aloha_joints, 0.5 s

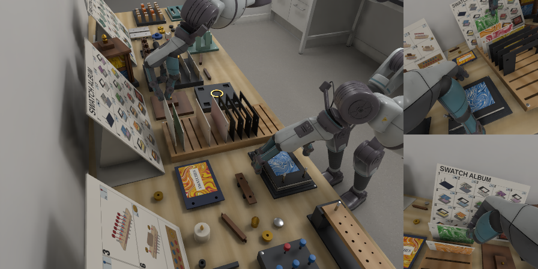R joints 109 25 -73 65 50 -65 70, 1029 -101 163, 12 28 -95, 93 -38 1, 0, tips 21 49 153, 25 66 155, 9 55 79. L joints 71 43 -40 104 48 -73 34, 790 193 44, -3 -16 -99, -99 16 1, 119, tips 21 22 146, 30 -139 149, 5 -139 149. Torso joints 410. Base. Camera 1245 590 650, -33 -66 -67, -89 45 -1
[1.247, 0.748, -0.691, 1.809, 0.832, -1.269, 0.597, 1.00, 0.021, 0.022, 0.146, 0.030, -0.139, 0.149, 0.005, -0.139, 0.149, 1.902, 0.436, -1.277, 1.143, 0.866, -1.140, 1.230, 0.00, 0.021, 0.049, 0.153, 0.025, 0.066, 0.155, 0.009, 0.055, 0.079, 0.410, 0.000, 0.000, 0.000]

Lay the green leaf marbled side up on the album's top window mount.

[1.218, 0.797, -0.634, 1.961, 0.696, -1.197, 0.668, 1.00, 0.021, 0.022, 0.146, 0.030, -0.139, 0.149, 0.005, -0.140, 0.149, 1.996, 0.402, -1.232, 1.138, 0.999, -1.337, 1.193, 0.00, 0.023, 0.066, 0.146, 0.028, 0.049, 0.148, 0.009, 0.055, 0.079, 0.410, 0.000, 0.000, 0.000]
